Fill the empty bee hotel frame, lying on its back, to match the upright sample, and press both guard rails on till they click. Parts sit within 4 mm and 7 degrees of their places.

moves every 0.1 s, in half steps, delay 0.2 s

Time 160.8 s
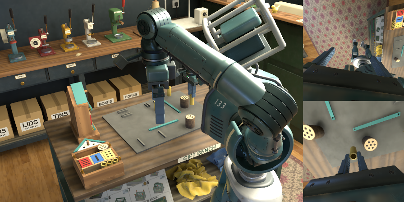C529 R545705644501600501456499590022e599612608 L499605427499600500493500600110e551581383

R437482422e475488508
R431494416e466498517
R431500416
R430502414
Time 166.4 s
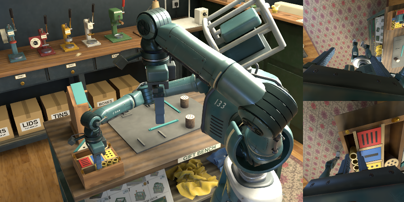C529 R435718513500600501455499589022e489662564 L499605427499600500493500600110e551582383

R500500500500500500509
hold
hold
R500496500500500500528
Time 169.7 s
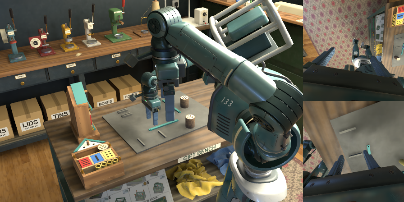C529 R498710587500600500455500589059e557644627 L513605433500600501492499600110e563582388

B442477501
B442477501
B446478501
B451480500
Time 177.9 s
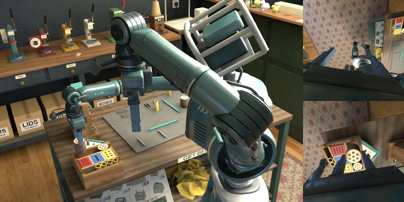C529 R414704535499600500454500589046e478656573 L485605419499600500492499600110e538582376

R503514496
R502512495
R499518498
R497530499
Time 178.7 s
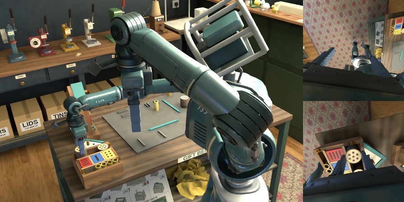C529 R413716535499600500454500589046e479660571 L485605419499600500492500600110e538582376

hold
hold
hold
hold
R500500500498500501510
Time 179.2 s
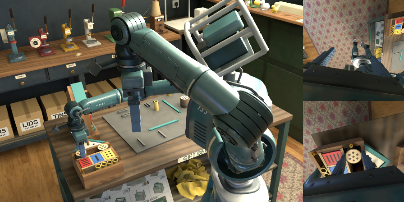C529 R414718535499600500454500589046e479662571 L485605419499600500492500600110e538582376

R500500500498500501509
R500500500500500500500
hold
R500496500500500500480
R502480504
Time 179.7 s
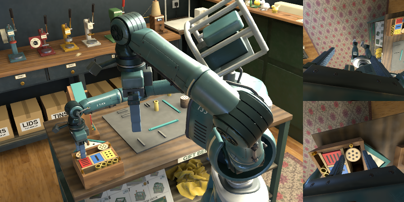C529 R414718535499600500454500589055e479662571 L485605419499600500492500600110e538582376

R508462512500502500500
R524462535501510502500
R539472561499518503500
R551486580498522501500
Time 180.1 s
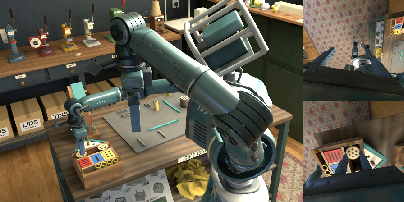C529 R416712538498600500457499590035e481659576 L485605419499600501492499600110e538582376

R555496587498524501500
R555502589499526503500
R557502588499526503500
R557504588497526504500
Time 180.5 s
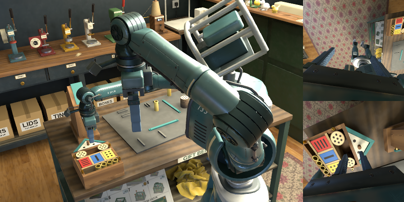C529 R427710556495600500474499596035e494659593 L485605419499600501492499600110e538582376

R556504590499526503500
R556504590499526503500
R556502590499526503500
R558502589499526503500
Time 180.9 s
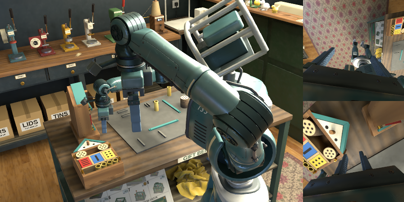C529 R440710576492600500493499600035e512654607 L485605419499600501492499600110e538582376

R558502589499526503500
R556504590499526503500
R556504590499526503500
R556504590501526502500
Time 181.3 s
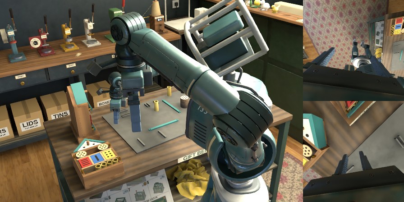C529 R453710595490599502513500599035e529645615 L485605419499600501492499600110e538582376

R558502589501526502500
R558502589502526504500
R556502590502526504500
R556504590501526502500
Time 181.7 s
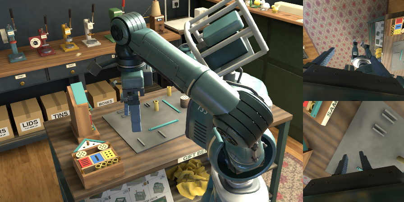C529 R465711615488599505532500595035e543634616 L485605419499600500492499600110e538582376

R557504592501526502500e540472496
R557502592502524504500e538478495
R556502590502526504500
R556502590502526504500
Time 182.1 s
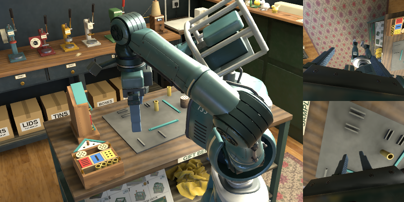C529 R476711633487599507548500588035e552627615 L485605419499600500492499600110e538582376

R557502592502526504500
R557502592504526503500
R557502592504526503500
R556504590503526501500
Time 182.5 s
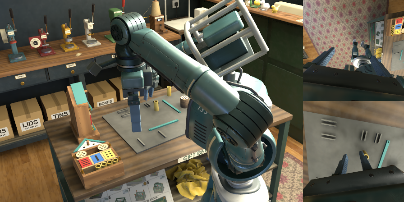C529 R491711655486598512566500575035e556624614 L485605419499600500492499600110e538582376

R556502590503526501500
R556502590504524503500e498524505
R557502592504524503500
R556504590504526503500
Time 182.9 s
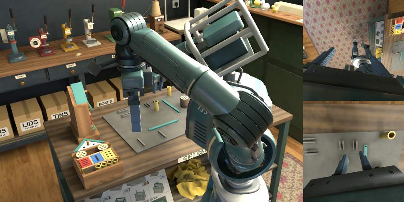C529 R502711673487598516578500563035e556627615 L485605419499600501492499600110e538582376

R554504585503524501500
R541502569503518501500
R529500548504514500500
R514500524
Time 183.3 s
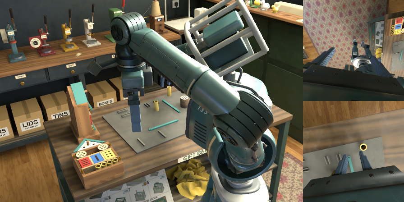C529 R515712691489597520588500548035e550634616 L485605419499600501492499600110e538582376

hold
R501500502
hold
R500500500
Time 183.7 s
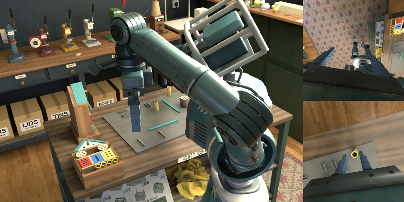C529 R517712696490597522590500544035e548636616 L485605419499600500492499600110e538582376

R499502498
R503516496502500499500
R506532495504500498500
R504538496
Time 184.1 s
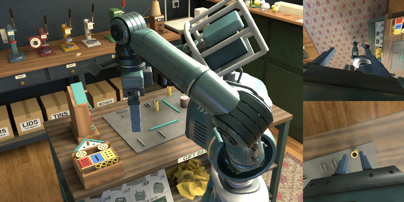C529 R517713695490597523590499544035e548636616 L485605419499600500492500600110e538582376

R501534497
R500520500
R500506500
hold
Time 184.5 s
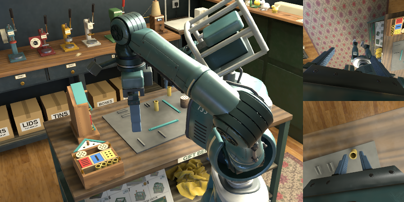C529 R518720695490597524590498545035e546638617 L485605419499600500492500600110e538582376

R500498500500500500465
hold
hold
R500500500
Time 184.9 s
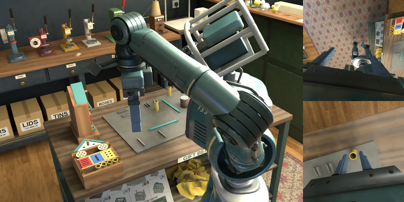C529 R518720695490597524590498545023e546638617 L485605419499600500492500600110e538582376

R500496500
R500480500
R501460497
R498440492500498500500
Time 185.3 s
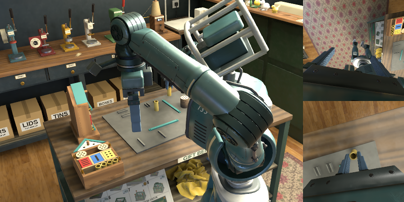C529 R518718695490597524590498544022e547637617 L485605419499600500492500600110e538582376

R494426483
R485428465500496500500
R475438445500492500500e549450487
R465460426500490500500
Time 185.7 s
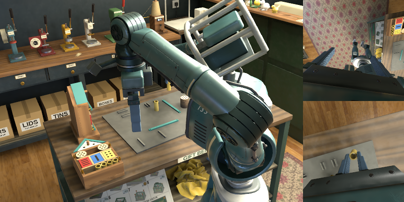C529 R516704691490597524589498546022e556627615 L485605419499600500492500600110e538582376

R458480411498490501500
R456494403498488501500
R455500402498488501500
R454502400497488499500
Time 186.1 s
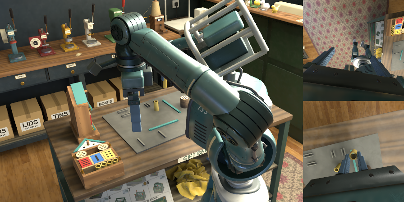C529 R509698675489596524585497552022e563617611 L485605419499600500492500600110e538582376

R454502400497488499500e504480491
R455502402498488501500e502486495
R455502402498488501500e496488497
R455500402498488501500
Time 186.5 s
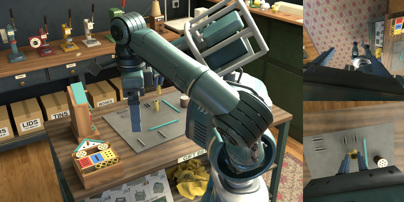C529 R497698651486597522580498561022e564612609 L485605419499600500492500600110e538582376

R454500402498488501500
R454500402500488500500
R455502402499488498500
R455502402497488499500
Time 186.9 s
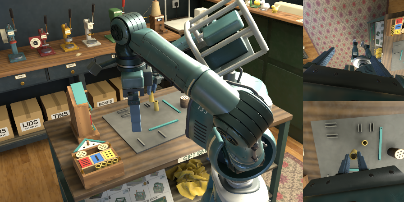C529 R486698630484597520574498568022e561610609 L485605419499600500492500600110e538582376

R454500404498488501500
R454500402500486500500
R454500402500486500500
R454500402500488500500
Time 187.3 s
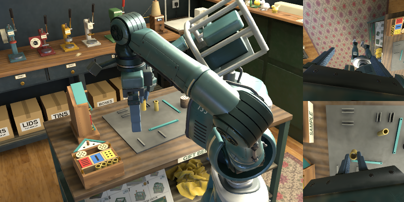C529 R476699608483597518567498574022e553615613 L485605419499600500492500600110e538582376

R454500402498488501500
R454502402498488501500
R453500401500488500500
R453500401500486500500
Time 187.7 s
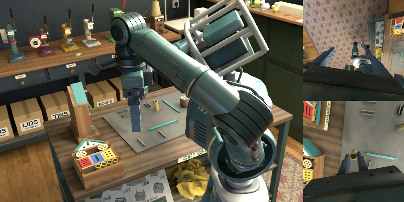C529 R467699590481597516561499579022e540633616 L485605419499600500492500600110e538582376

R451500402501486502500e404618465
R451500402501488502500
R453500401500488500500
R455502402500488500500
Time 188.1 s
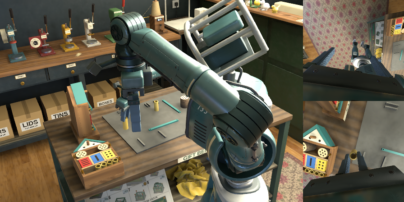C529 R457699568479597514553499585022e519659609 L485605419499600500492500600110e538582376

R454500400500486500500e411530435
R454500402500486500500e418504438
R454500402498488501500e421490436
R455500402498488501500e428486436
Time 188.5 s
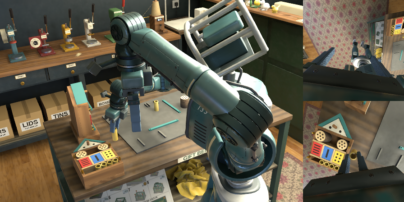C529 R447700546479597512545499589022e500666595 L485605419499600500492500600110e538582376

R455500402499488503500e434490430
R454500402499488503500
R456500408498488501500
R466500428500490500500
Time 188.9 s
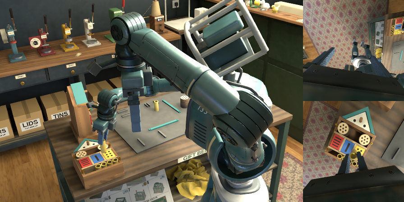C529 R435700522477597509536500593022e485664579 L485605419499600500492500600110e538582376

R477500449500494500500
R489500474498496501500
hold
hold
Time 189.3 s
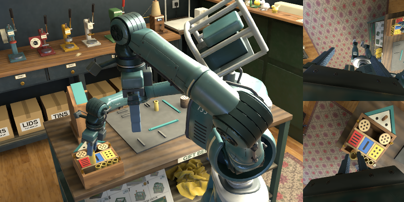C529 R430700511478597508531499595022e479664568 L485605419499600500492500600110e538582376

hold
hold
hold
R497506499
R496510497502500499500
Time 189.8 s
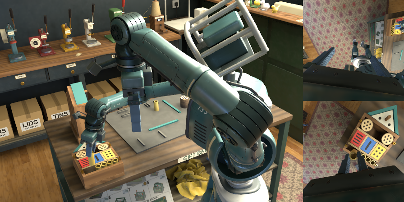C529 R430700510477597507531500595022e479664569 L485605419499600500492500600110e538582376

R496512496
R496512496
R498518496
R499526498
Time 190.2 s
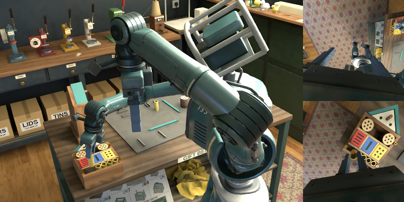C529 R429703510477597508531499595022e479665567 L485605419499600500492500600110e538582376

R498522501
R497514504
R499512503
R501518502
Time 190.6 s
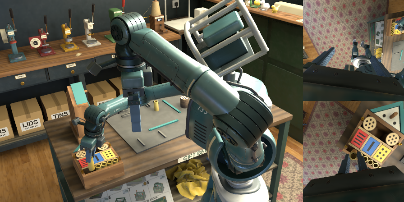C529 R428707510477597508531499595022e479667567 L485605419499600500492500600110e538582376

R503528501
R503538501
R503538501
R500534500
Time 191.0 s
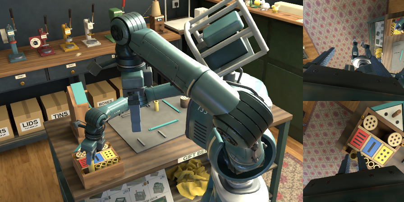C529 R429713510477597508531499595022e481669568 L485605419499600500492500600110e538582376

R500520500
hold
R500500500
hold
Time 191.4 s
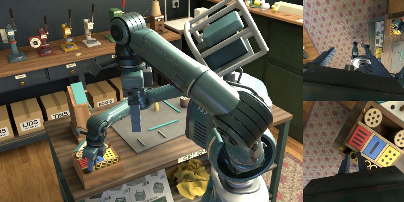C529 R429717510477597508531499595022e481671568 L485605419499600500492500600110e538582376

R500500500500500500510
R500500500500500500509
hold
hold
R500496500499500498528
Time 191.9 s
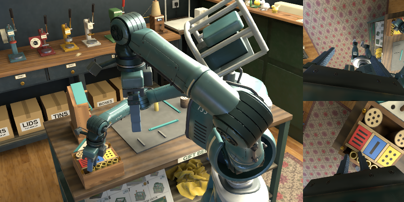C529 R429717510477597508531499595031e481671568 L485605419499600500492500600110e538582376

R502478504
R508462512500498500500
R527462536500494500500
R546474562501490497500
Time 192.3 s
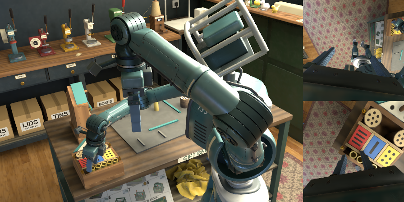C529 R429714511478597508530499595051e481669569 L485605419499600500492500600110e538582376

R557486579500488496500
R563496585499488494500
R563502587499488494500
R566504588497486495500
